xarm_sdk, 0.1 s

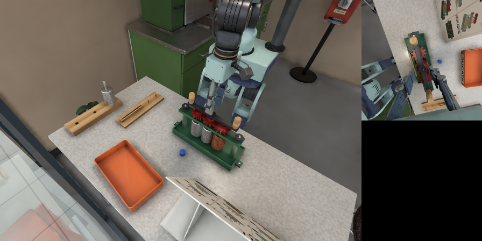R 399 97 226, 1 0 -100, 100 -5 1, 48. Base. Camera 857 280 671, -55 -38 -75, -60 80 2
arm.set_servo_cartesian([399.3, 97.5, 225.6, 179.4, -0.1, 87.4])
arm.set_gripper_position(296)
base.move(0.0, 0.0, 0.0)

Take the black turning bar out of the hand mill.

arm.set_servo_cartesian([400.1, 97.3, 221.6, 179.5, -0.1, 87.3])
